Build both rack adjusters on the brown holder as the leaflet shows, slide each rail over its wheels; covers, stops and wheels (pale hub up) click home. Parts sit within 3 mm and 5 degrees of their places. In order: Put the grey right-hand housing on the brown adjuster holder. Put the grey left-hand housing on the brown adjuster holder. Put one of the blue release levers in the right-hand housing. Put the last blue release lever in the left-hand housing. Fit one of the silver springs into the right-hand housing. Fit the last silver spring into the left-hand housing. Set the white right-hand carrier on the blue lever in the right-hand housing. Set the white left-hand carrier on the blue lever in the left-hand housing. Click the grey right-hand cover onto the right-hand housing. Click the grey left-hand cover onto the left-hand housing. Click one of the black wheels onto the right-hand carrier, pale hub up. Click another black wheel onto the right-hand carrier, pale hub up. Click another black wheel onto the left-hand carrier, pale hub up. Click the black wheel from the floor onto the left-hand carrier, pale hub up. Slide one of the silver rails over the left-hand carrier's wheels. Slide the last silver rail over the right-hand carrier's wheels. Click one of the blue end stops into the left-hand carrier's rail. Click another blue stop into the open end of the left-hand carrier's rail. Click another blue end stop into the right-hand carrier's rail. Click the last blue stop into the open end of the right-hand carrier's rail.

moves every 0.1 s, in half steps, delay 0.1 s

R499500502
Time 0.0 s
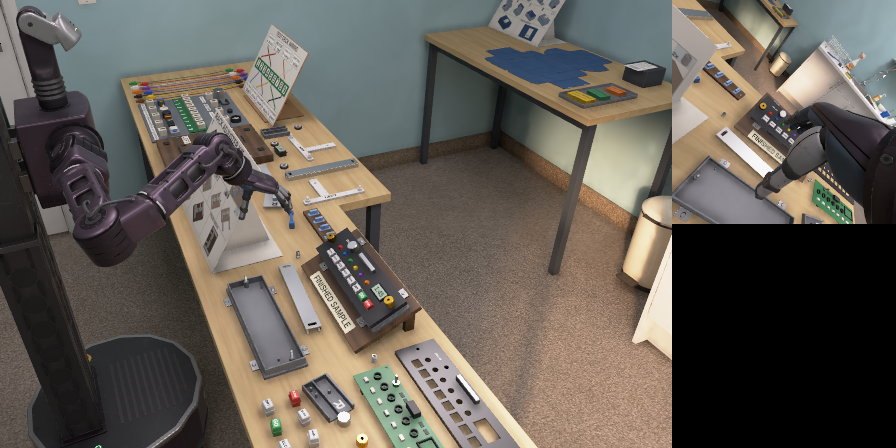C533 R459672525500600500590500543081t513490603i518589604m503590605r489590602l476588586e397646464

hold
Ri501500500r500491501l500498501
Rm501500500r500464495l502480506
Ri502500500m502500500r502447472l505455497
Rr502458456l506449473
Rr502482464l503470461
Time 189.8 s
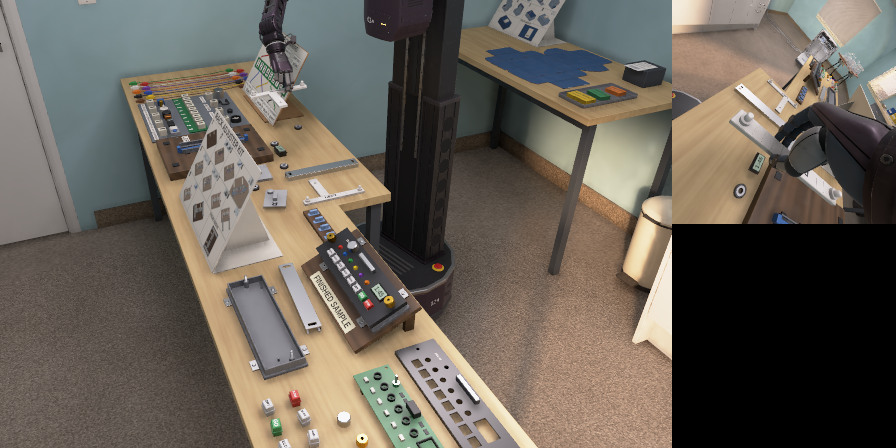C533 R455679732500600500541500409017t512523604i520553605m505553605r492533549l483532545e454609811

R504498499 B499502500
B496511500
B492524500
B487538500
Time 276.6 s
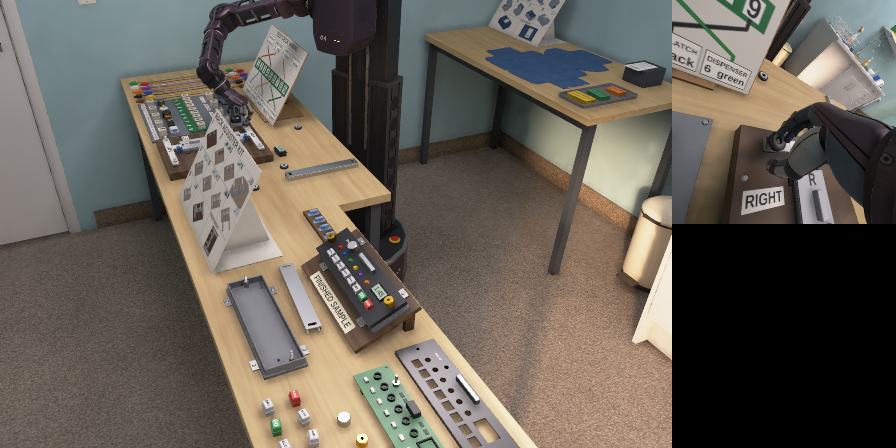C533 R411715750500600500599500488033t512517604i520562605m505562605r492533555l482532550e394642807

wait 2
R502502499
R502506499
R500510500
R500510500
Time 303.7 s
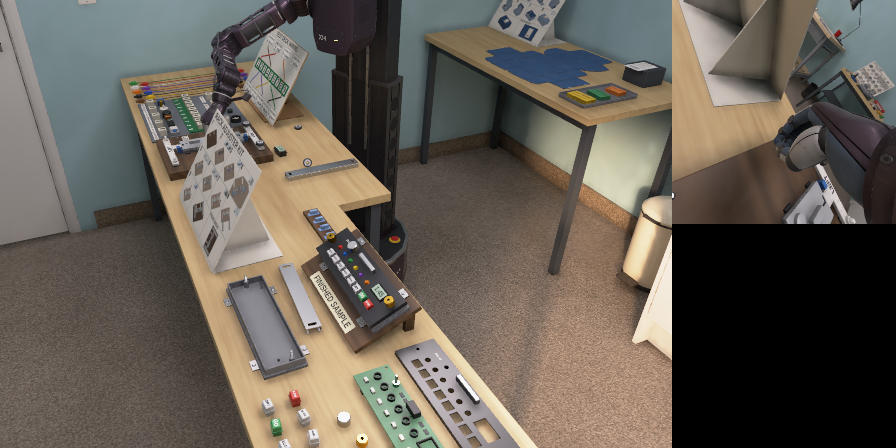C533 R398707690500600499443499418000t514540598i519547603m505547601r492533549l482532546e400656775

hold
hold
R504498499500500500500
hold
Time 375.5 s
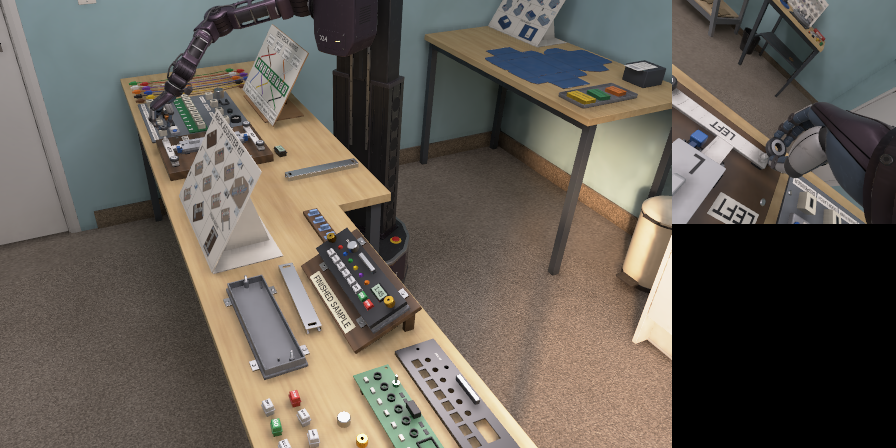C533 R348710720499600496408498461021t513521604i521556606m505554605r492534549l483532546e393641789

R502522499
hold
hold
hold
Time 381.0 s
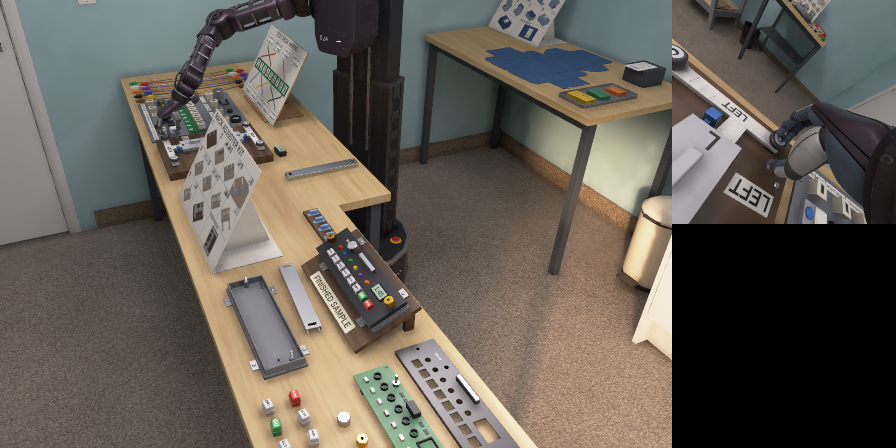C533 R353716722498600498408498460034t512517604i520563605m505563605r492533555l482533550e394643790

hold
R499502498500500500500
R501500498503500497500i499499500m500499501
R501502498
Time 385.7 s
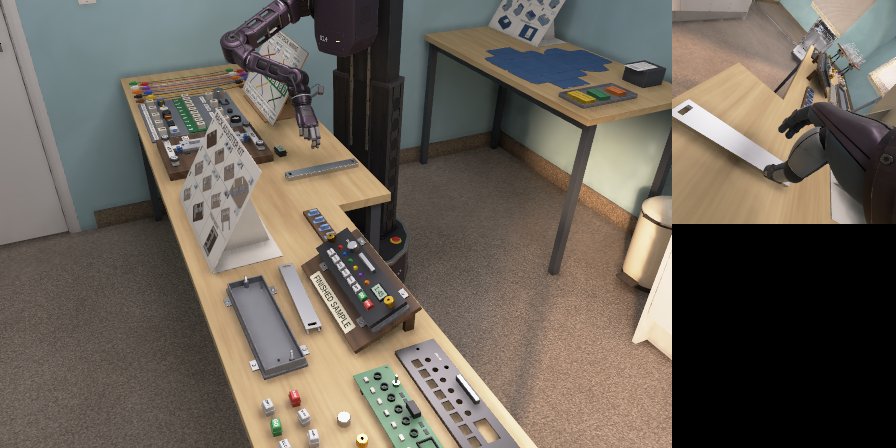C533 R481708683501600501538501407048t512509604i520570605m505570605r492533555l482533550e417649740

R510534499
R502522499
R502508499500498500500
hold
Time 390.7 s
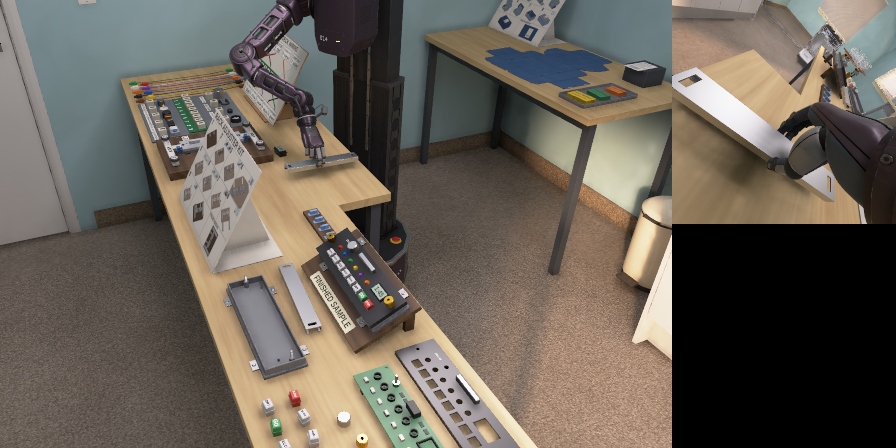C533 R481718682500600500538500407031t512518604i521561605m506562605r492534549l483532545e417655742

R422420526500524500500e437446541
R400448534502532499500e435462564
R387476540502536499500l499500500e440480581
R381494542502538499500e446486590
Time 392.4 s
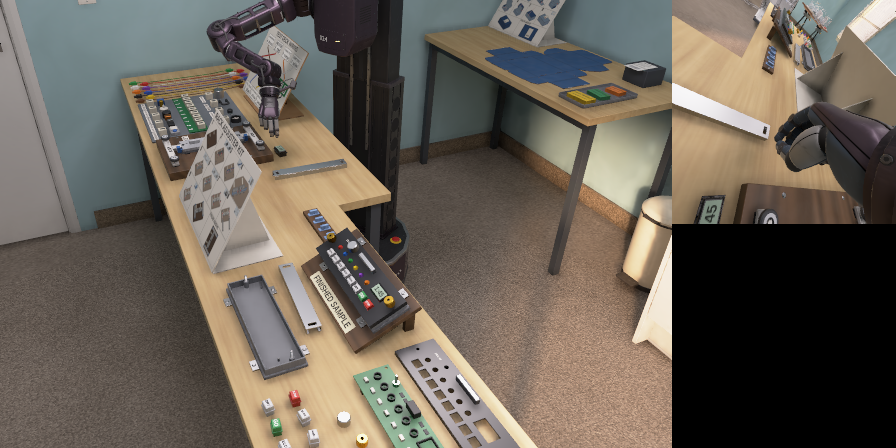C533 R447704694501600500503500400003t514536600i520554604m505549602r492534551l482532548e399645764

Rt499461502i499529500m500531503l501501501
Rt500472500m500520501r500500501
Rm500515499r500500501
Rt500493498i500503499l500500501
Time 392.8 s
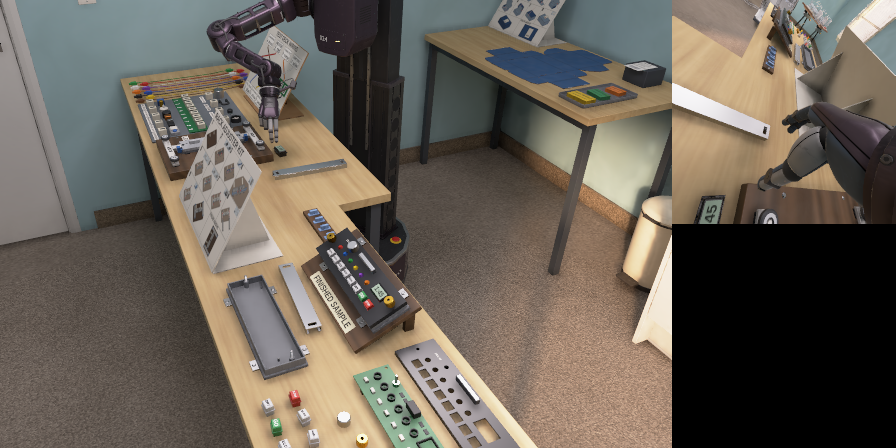C533 R447704694501600500503500400078t513494605i520587605m505583606r492533553l483533549e399645764

Rr499501501
hold
Rr500501501
hold
R515500500500496500500t500517501i500486501m500488500r500500501
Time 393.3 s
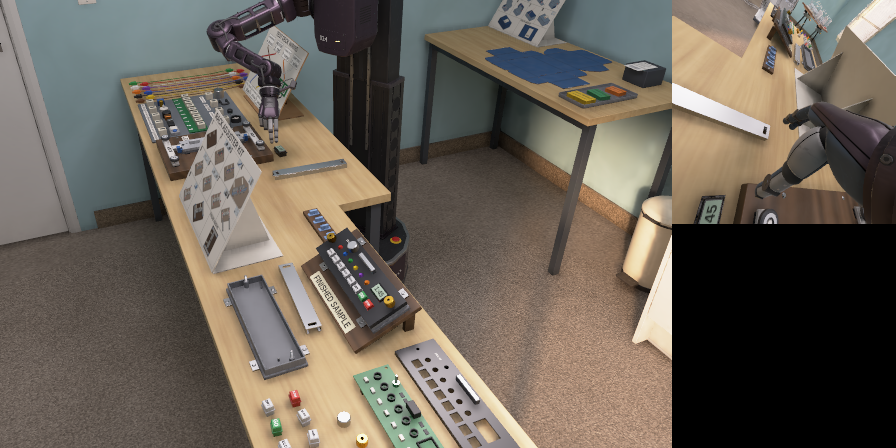C533 R447704694501600500503500400081t513490603i520589604m505589605r492534555l482532550e399645764

R535500499500490500500
R563500497500480500500t500515501i500488500m500488500
R590500496501472502500i500497500m500494500
R609500497501468502500i500495500m500495500
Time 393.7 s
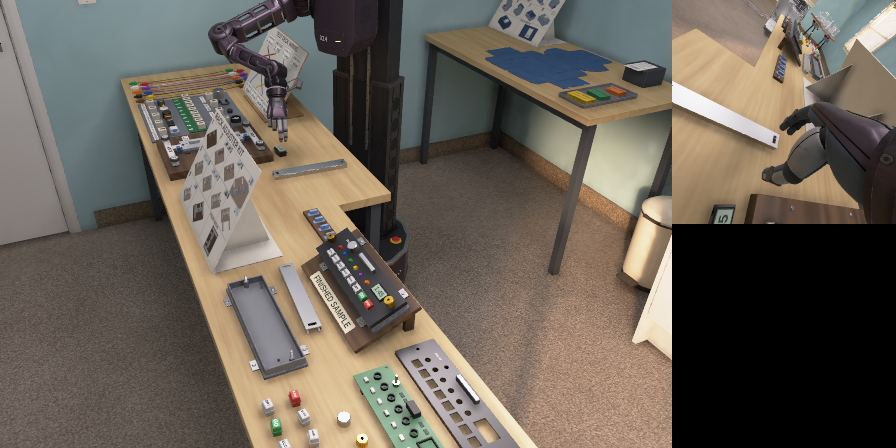C533 R456704693501600500513500401056t513507604i520574605m505576605r492533555l482532550e401646761

R619500496500464500500m500495500e543510432
R620500498500462500500t500508500i500498500m500498500e550506428
R617500496500462500500t500501500i500499500m500498500e557506430
R607500495500468500500t500499500e558506438
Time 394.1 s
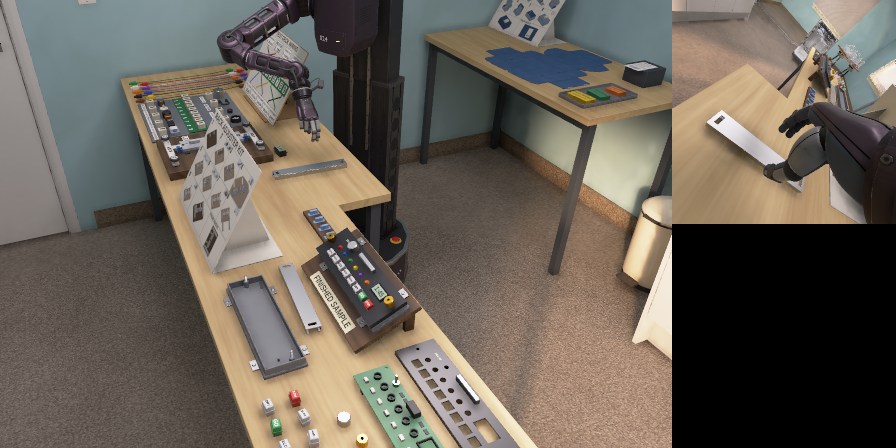C533 R484704692500600500542500409046t513512605i520570605m505571605r492533555l482532550e413649743

R591500498500472500500
R572498499500478500500
R551498498500484500500
R533500499500490500500
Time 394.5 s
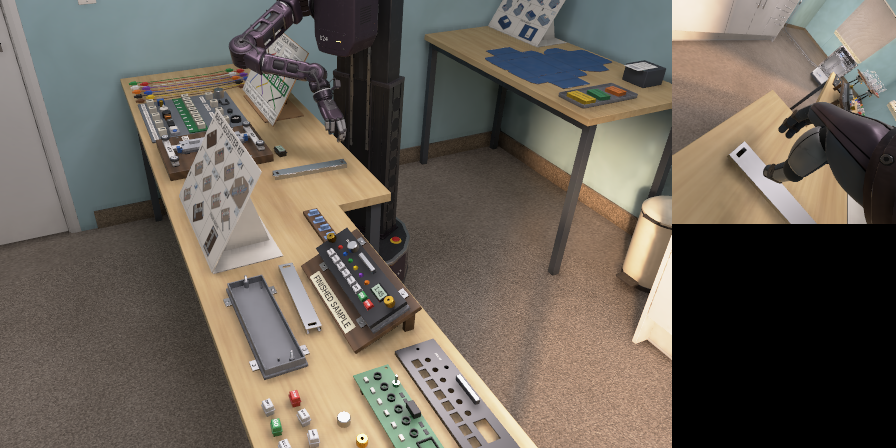C533 R498704692499600500555501417048t512509605i520570605m505570605r492533555l482532550e421650735

R515500500
hold
hold
hold
B500500499
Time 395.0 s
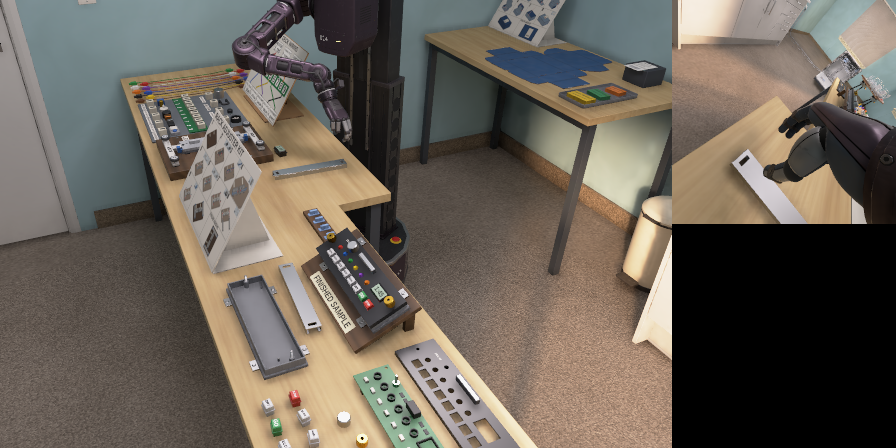C533 R501704692500600500558501418048t512509605i520570605m505570605r492533555l482532550e424650733

B504502490
B511504473
B519506455
B524507443
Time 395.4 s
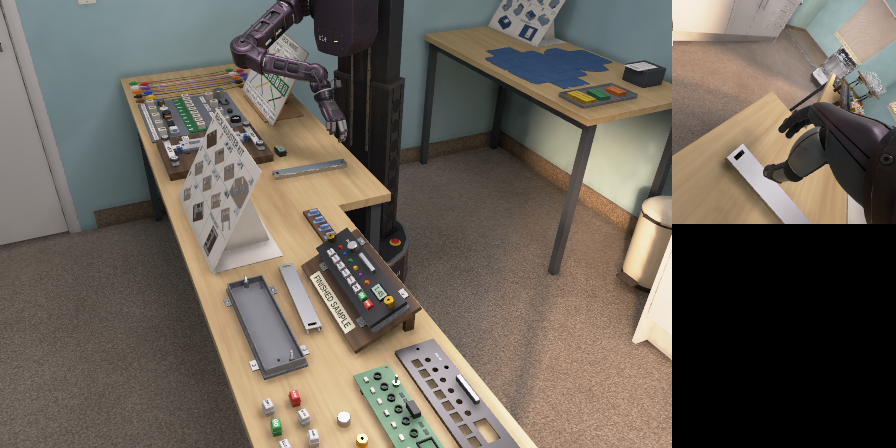C533 R496704690499600500553500415048t512509605i520570605m505570605r492533555l482532550e422650734

R499502496 B526507439
B524507443
B520506453
B512504469
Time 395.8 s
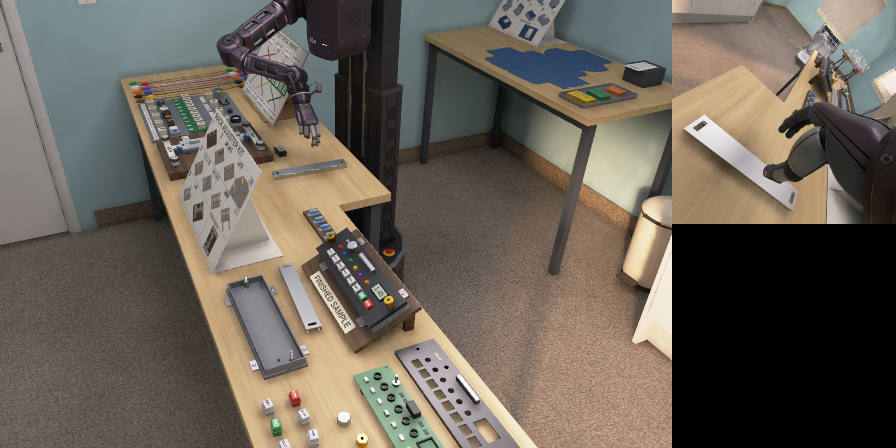C533 R474704683500600501536501407048t512509605i520570605m505570605r492533555l482532550e410650741

hold
hold
hold
hold
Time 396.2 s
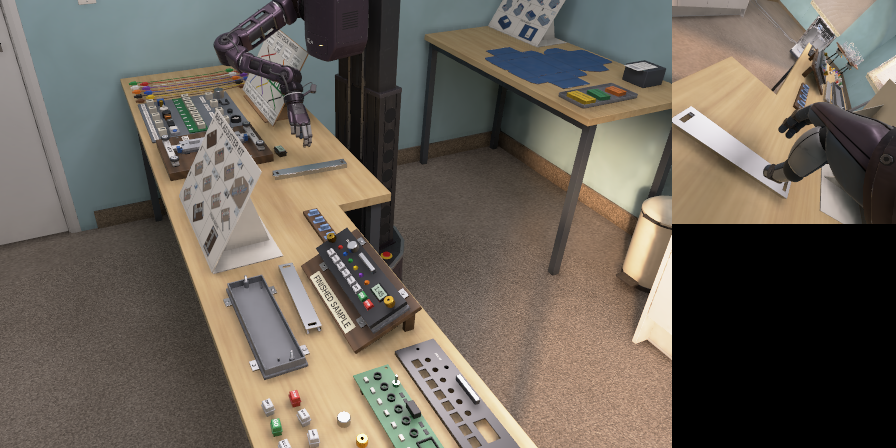C533 R472704683500600500534500406048t512509605i520570605m505570605r492533555l482532550e408650742

hold
R500524500
R500546500
R500550500
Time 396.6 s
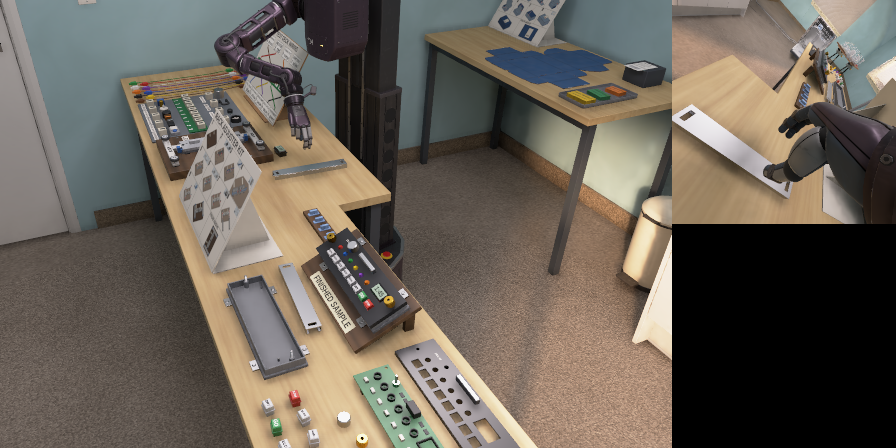C533 R472707683500600501534501406048t512509605i520570605m505570605r492533555l482532550e409651743

R502540499
R502524499
hold
hold
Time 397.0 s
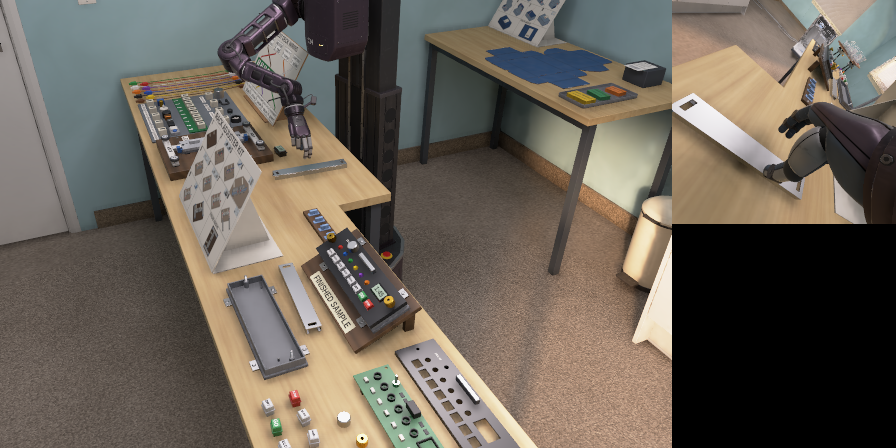C533 R472714682500600500534501406048t512509605i520570605m505570605r492533555l482532550e411656744

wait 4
R502516499498500499500
R504532499
R504548501
R504554499
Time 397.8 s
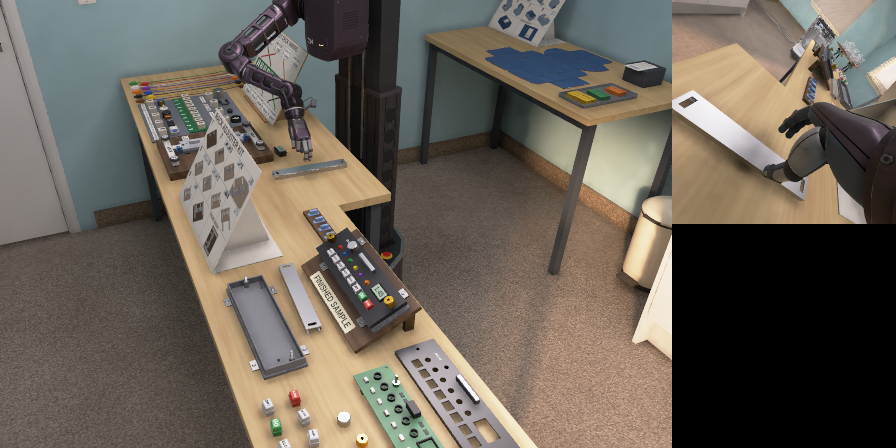C533 R472719682500600499534499406048t512509605i520570605m505570605r492533555l482532550e412660746

R502550499e514522504
R502540501
R502526499
R502514499
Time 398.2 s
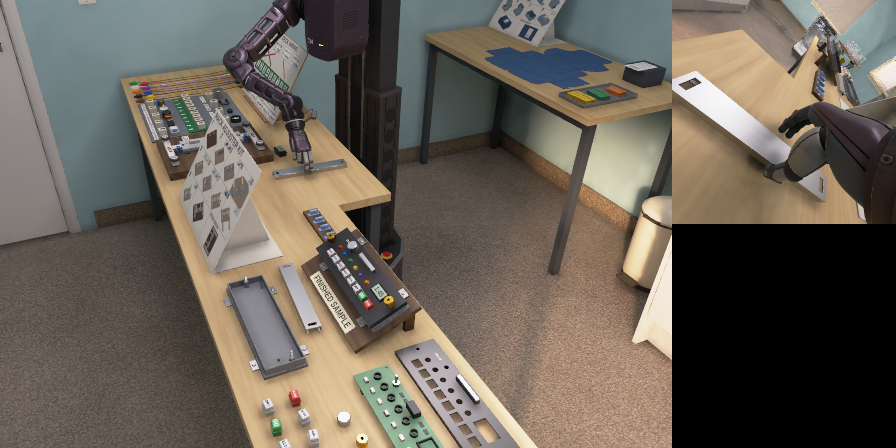C533 R472728682500600499534499406048t512509605i520570605m505570605r492533555l482532550e415664747

R502506499
hold
hold
hold
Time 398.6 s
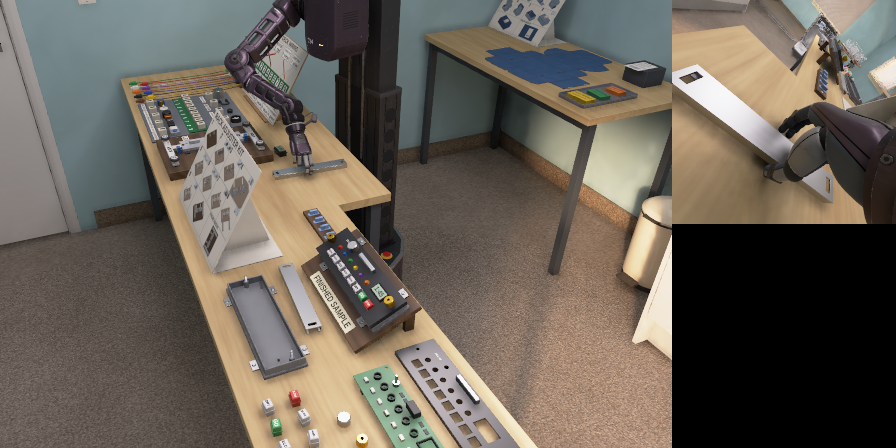C533 R472730682500600499534499406048t512509605i520570605m505570605r492533555l482532550e415665747

Rt500504500i500495500m500495500
hold
Rt500504500i500495500m500495500
Rt500504500i500495500m500495500
Rt500504500i500495500m500495500
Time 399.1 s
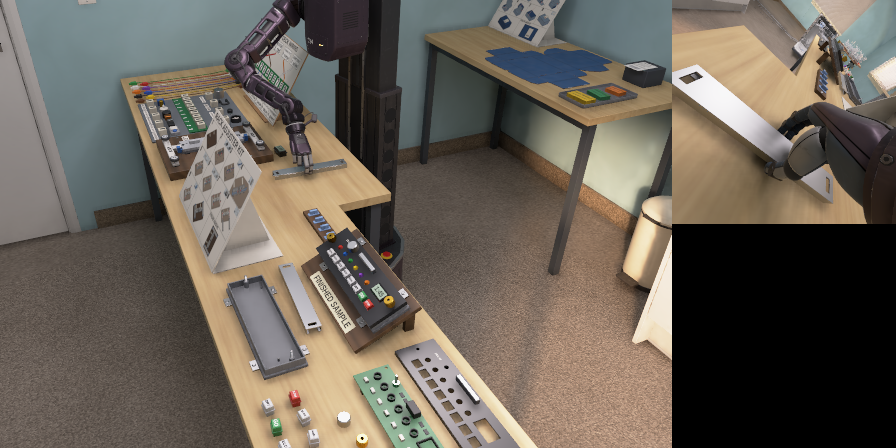C533 R472730682500600499534499406037t513514605i520563606m505564605r492533555l482532550e415665747

Rt500504500i500494500m500495500
Rt500501500i500499500m500499500
Rt501517496i499492498m500493497r500501499l500501499
Rt503533488i498484495m500486494r500500498l500500498
Rt505543480i498478492m499480491r500500497
Rt505541481l501500498
Rt505541480i497477492m499478491r500500498l501501498
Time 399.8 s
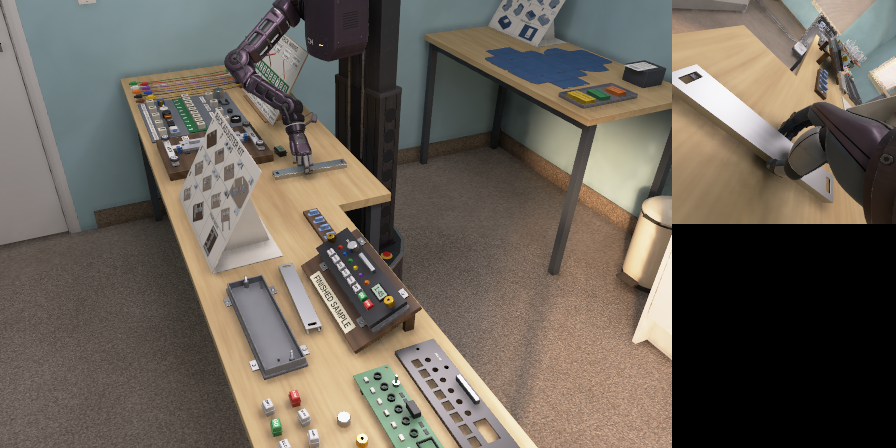C533 R472730682500600499534499406031t513518604i521561605m505561605r492534553l482533548e415665747

Rr500500498
Rr500500498l500500498
hold
Rr500500498l500500498
hold
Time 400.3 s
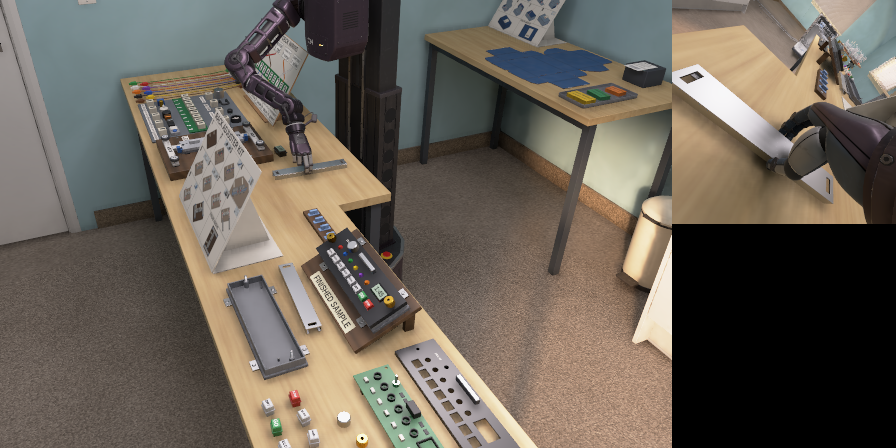C533 R472730682500600499534499406031t513518604i519561605m506561605r492534549l482533545e415665747

Rr500501498l501499501
hold
Rr500500499
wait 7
R501476502
R499448502
R490422503500504500500
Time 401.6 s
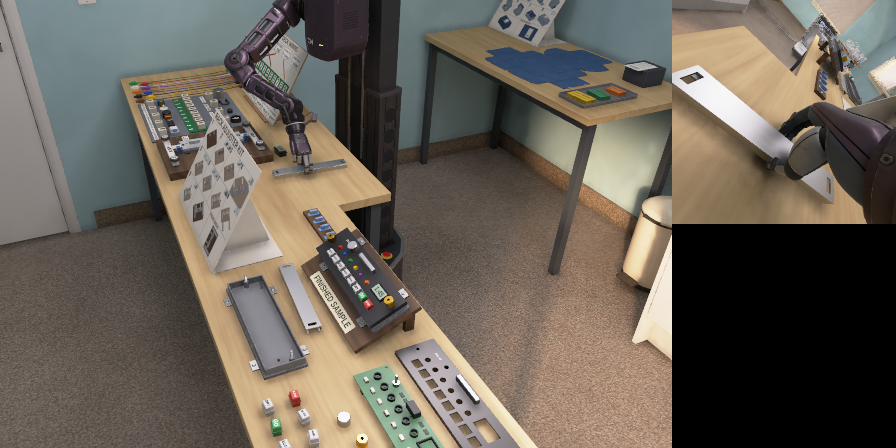C533 R472726682500600499534499406031t513518604i519561605m506561605r492534548l483532546e413662746

R477406506500508500500e461446501
R445410519500518500500e449444525
R415428532502528499500e442454554
R393456540502534499500e443468578
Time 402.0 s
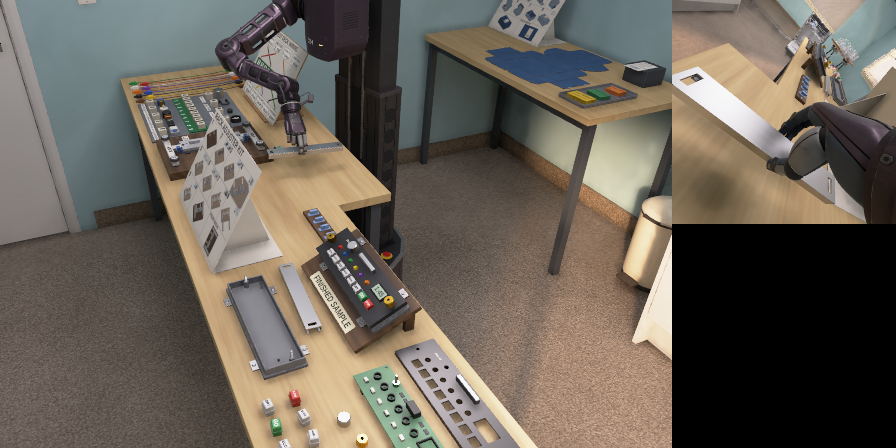C533 R464709685500600499525499403031t513518604i519561605m506561605r492534548l483532546e404652752

R385480542502536499500e450478589
R381494544500538500500e460482594
R379498544500540500500e468482594
R381498544500540500500e475482590
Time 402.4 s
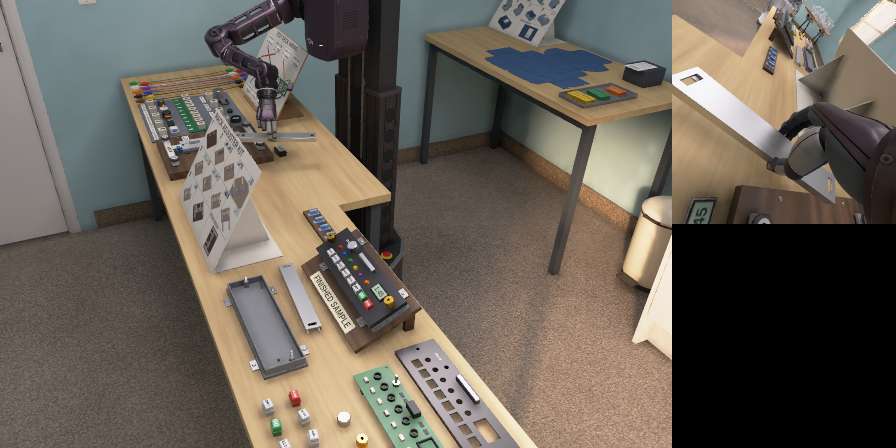C533 R439705694501600499499499400031t513518604i519561605m506561605r492534548l483532546e395648771

R381500544500540500500e482484586
R383500543500540500500e488480576
R381500544500540500500
R381498542500538500500
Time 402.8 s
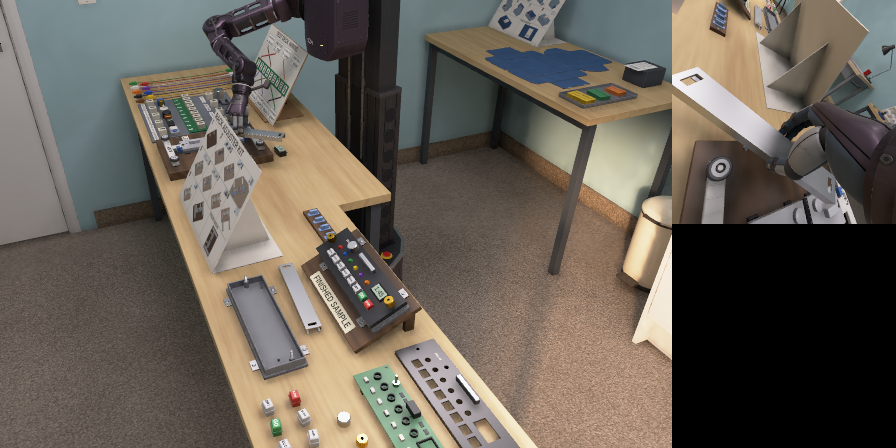C533 R417705703501600499474499404031t513518604i519561605m506561605r492534548l483532546e392645785

R381498544500538500500
R379498544500540500500
R383500543500540500500
R383500543500540500500e500482529
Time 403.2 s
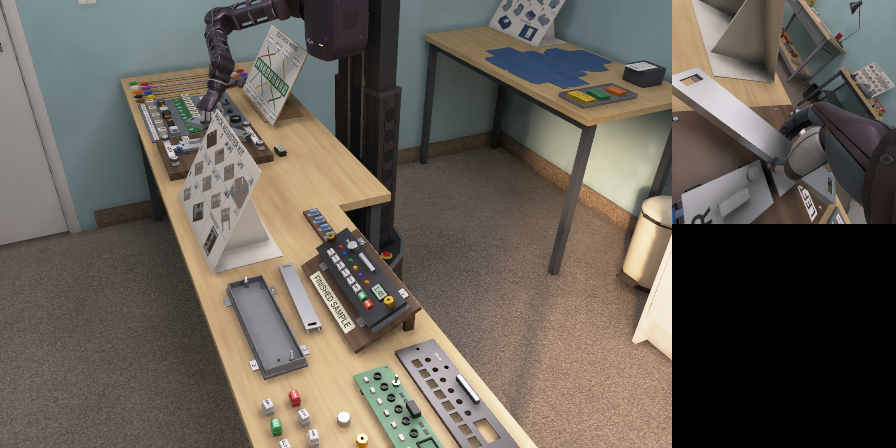C533 R388705713502600498444499417031t513518604i519561605m506561605r492534548l483532546e392641799

R381498544498540501500
R379496544498540501500
R381498544501538502500
R387498540501536502500
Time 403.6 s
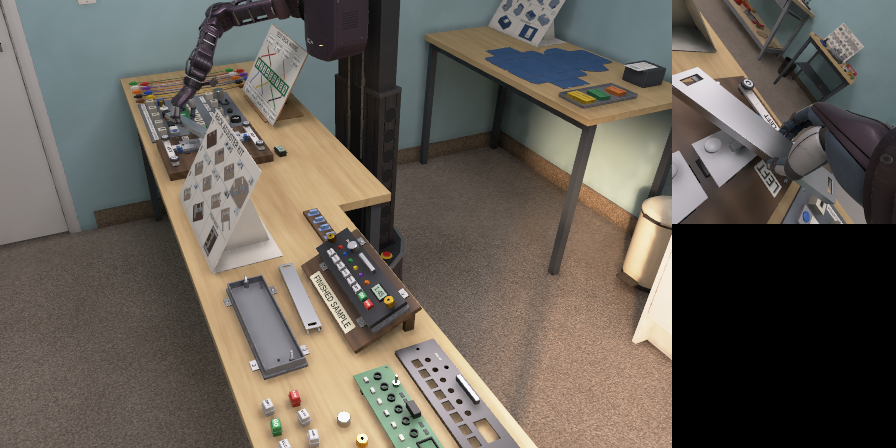C533 R366705721502600497425499434031t513518604i519561605m506561605r492534548l483532546e392639802

R394498538500536500500
R411506531500532500500e497498480
R432516525501524502500
R462526513
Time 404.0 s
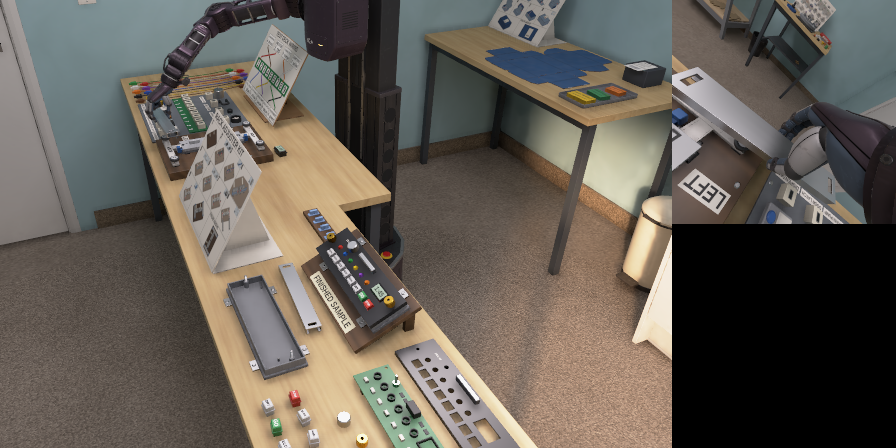C533 R343706730502600496411500455031t513518604i519561605m506561605r492534548l483532546e392639799

R487530504501504502500
R502520499
hold
R504498499
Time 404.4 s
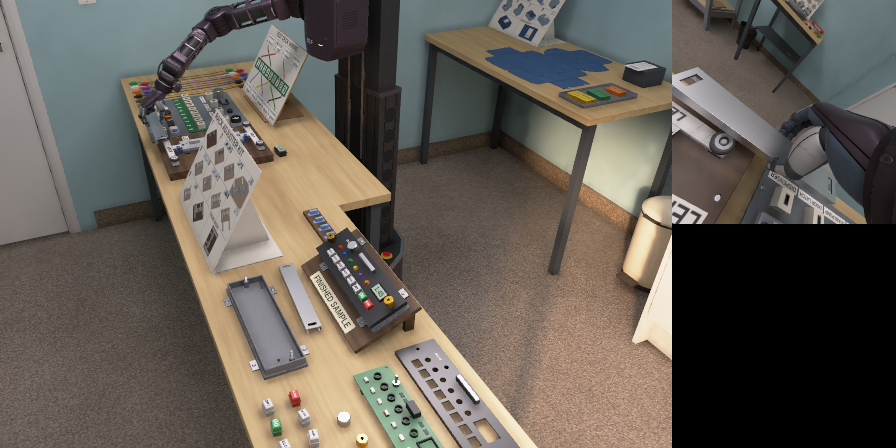C533 R338711731501600497408499460031t513518604i519561605m506561605r492534548l483532546e392641796

hold
hold
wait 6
R500496515
R497498532
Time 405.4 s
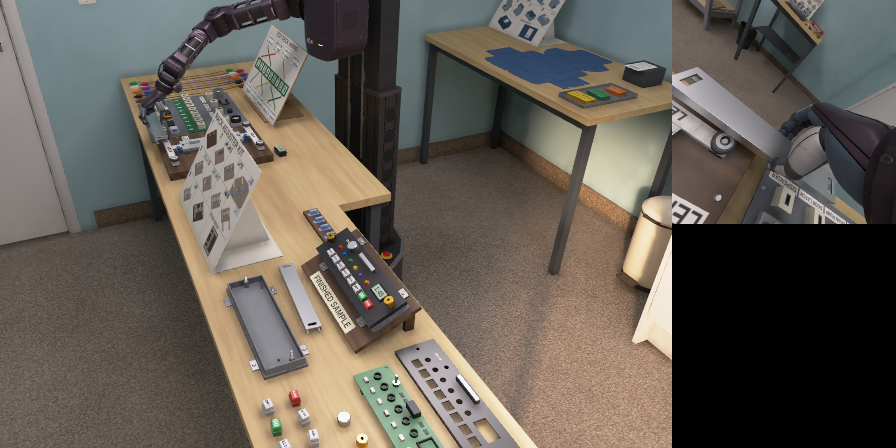C533 R338711731500600497409499460031t513518604i519561605m506561605r492534548l483532546e392642796

R493498550498500501500
R490500561
R486500570
R486502575
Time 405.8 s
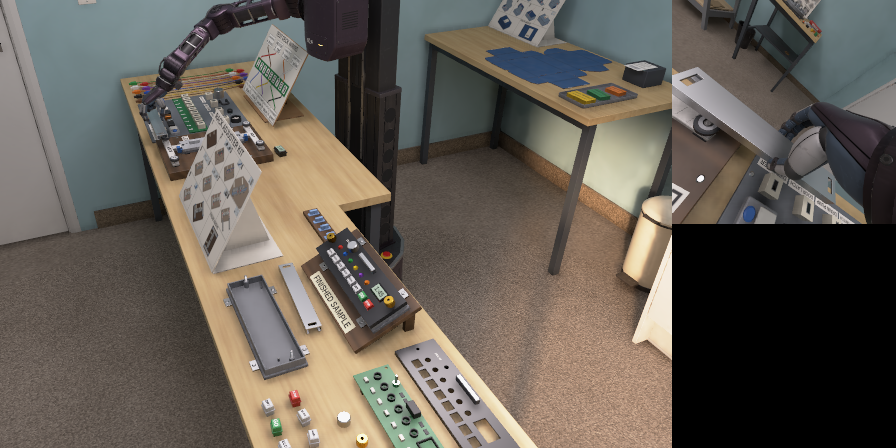C533 R336711743500600496409499460031t513518604i519561605m506561605r492534548l483532546e393640806

R488504568
R489510557
R494518537e503498510
R499526519500502500500
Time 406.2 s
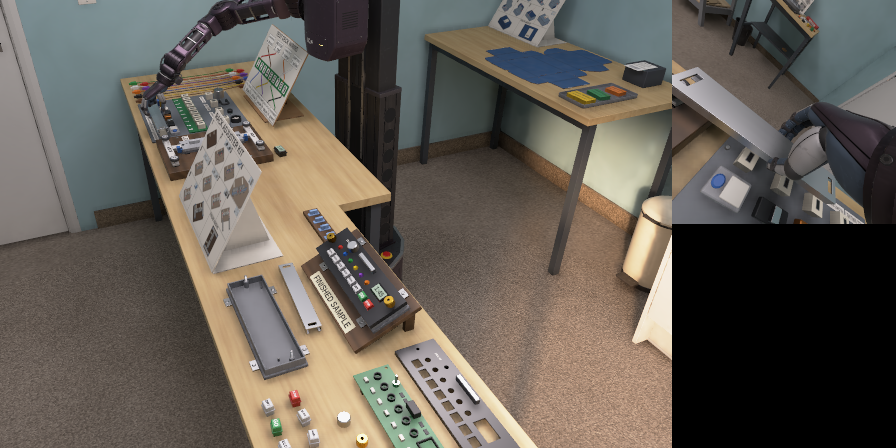C533 R333713755500600496409499460031t513518604i519561605m506561605r492534548l483532546e395640811

R503520503
R504514499
hold
R502500499
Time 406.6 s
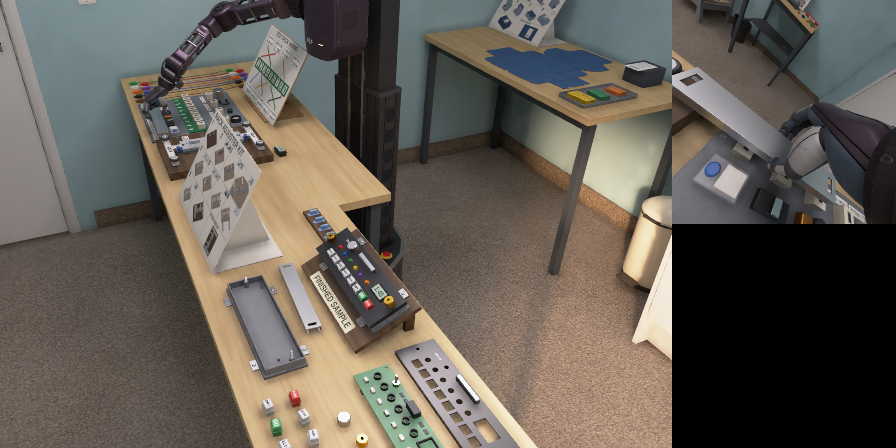C533 R332718757500600496408499460031t513518604i519561605m506561605r492534548l483532546e395641810

hold
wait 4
R503498497
R505498495500498500500
R506498490
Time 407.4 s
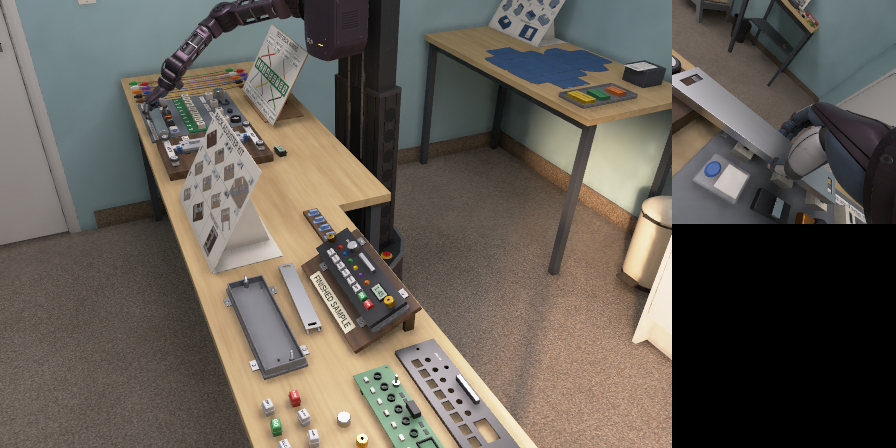C533 R332718757500600496408499460031t513518604i519561605m506561605r492534548l483532546e395641810

R507498490
R507498490
R507496490
R506496490
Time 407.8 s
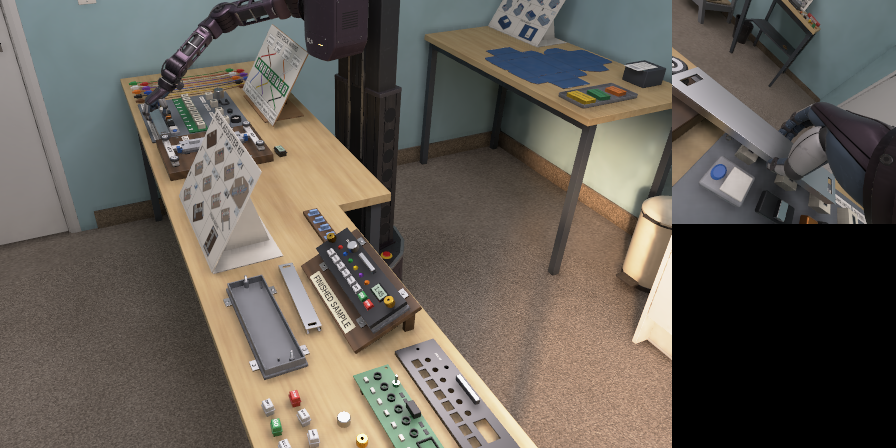C533 R333718755500600496409499460031t513518604i519561605m506561605r492534548l483532546e395641809

R506498490
R506498492
R508498492
R508498492
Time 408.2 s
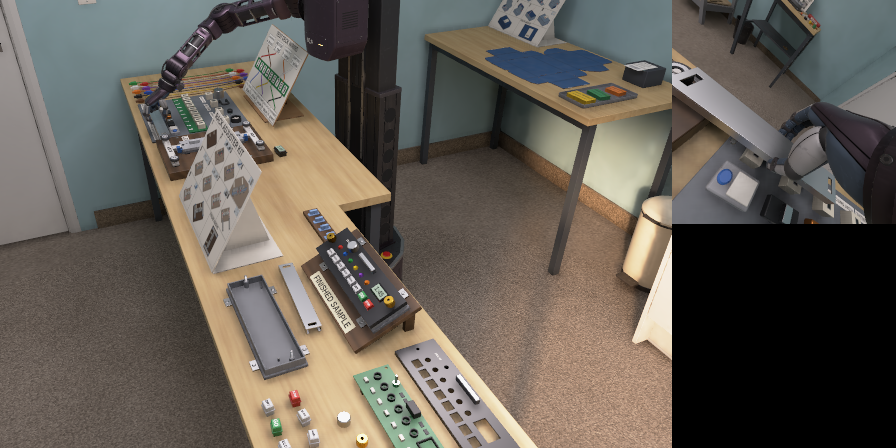C533 R334718753500600496409499460031t513518604i519561605m506561605r492534548l483532546e395642809

R507498490
R506498492
hold
hold
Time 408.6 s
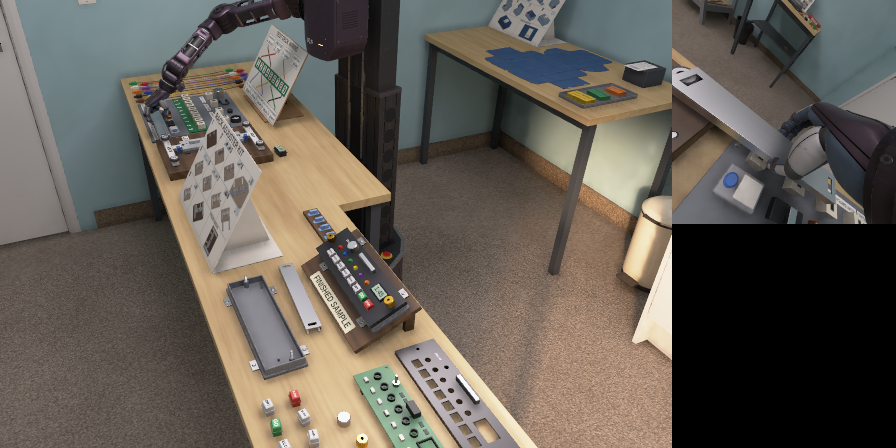C533 R335718752500600496409499460031t513518604i519561605m506561605r492534548l483532546e395642808

hold
R506498492
R508498485
R512498476
R516498469
